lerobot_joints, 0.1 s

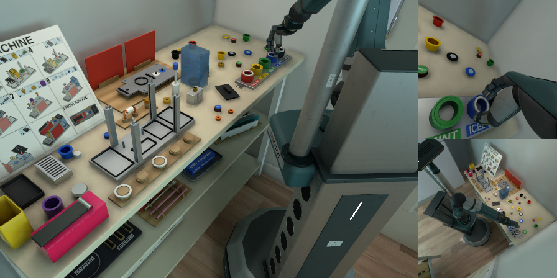R joints -7 15 120 8 0, 571 80 892, 0 0 -100, 99 12 0, 43, tips 16 18 125, 25 75 126, 6 77 125. Torso joints 525. Base. Camera -626 501 1471, 74 -11 -66, -9 -99 7
{"j1.pos": -7.2, "j2.pos": 15.4, "j3.pos": 119.8, "j4.pos": 7.7, "j5.pos": 0.0, "grip.pos": 44, "thumb_x.pos": 15.5, "thumb_y.pos": 18.1, "thumb_z.pos": 125.0, "index_x.pos": 24.6, "index_y.pos": 75.1, "index_z.pos": 125.5, "middle_x.pos": 6.3, "middle_y.pos": 76.6, "middle_z.pos": 125.1, "t1.pos": 524.6, "forward.pos": 0.0, "left.pos": 0.0, "turn_left.pos": 0.0}

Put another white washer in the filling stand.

{"j1.pos": -7.2, "j2.pos": 15.5, "j3.pos": 119.7, "j4.pos": 7.7, "j5.pos": 0.1, "grip.pos": 46, "thumb_x.pos": 15.6, "thumb_y.pos": 17.1, "thumb_z.pos": 125.1, "index_x.pos": 24.6, "index_y.pos": 76.1, "index_z.pos": 125.5, "middle_x.pos": 6.3, "middle_y.pos": 75.9, "middle_z.pos": 125.0, "t1.pos": 524.6, "forward.pos": 0.0, "left.pos": 0.0, "turn_left.pos": 0.0}
